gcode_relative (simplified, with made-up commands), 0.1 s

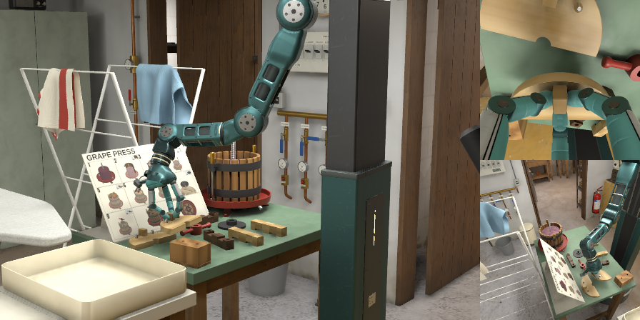R 405 187 96, -31 -4 -95, -37 -91 16, 14, tips 0 -16 151, 14 8 151, -12 7 150. Base. Camera -900 1703 621, 56 -81 -18, -82 -57 0

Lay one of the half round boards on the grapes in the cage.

G91 G1 X1.6 Y-17.0 Z3.3 A-0.1 B-0.1 C7.2 S0.5
